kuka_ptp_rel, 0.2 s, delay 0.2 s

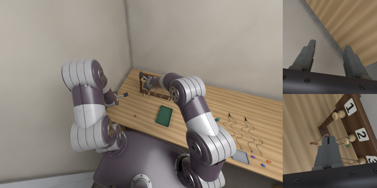R joints -35 29 28 80 38 0 96, 544 155 1055, 56 40 -73, 83 -26 49, 2. L joints 27 -6 46 129 1 -29 89, 362 348 1018, 56 30 -77, -68 -36 -64, 57. Torso joints 769. Camera 13 25 1637, 57 18 -80, 31 -95 0

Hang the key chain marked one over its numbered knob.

R: PTP_REL {A1 -0.45, A2 9.88, A3 -16.98, A4 7.18, A5 -0.25, A6 -0.30, A7 1.26}
R: GRIP(0.0)
L: PTP_REL {A1 0.02, A2 0.08, A3 -0.01, A4 -0.08, A5 -0.04, A6 0.03, A7 0.02}
